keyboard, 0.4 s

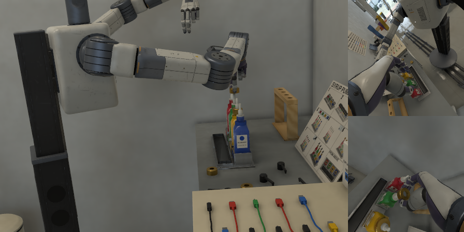R 216 335 1608, 1 100 0, 4 0 100, 31, tips 15 22 124, 24 68 126, 6 69 125, -10 43 56, -22 42 51. L 51 94 1746, 0 100 0, 15 0 99, 50, tips 15 -14 124, 24 -79 125, 6 -79 125, -10 -40 66, -22 -39 59. Base. Camera 587, -2 26 97, 100 9 0

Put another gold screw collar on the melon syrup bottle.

R> a1 f36 x15
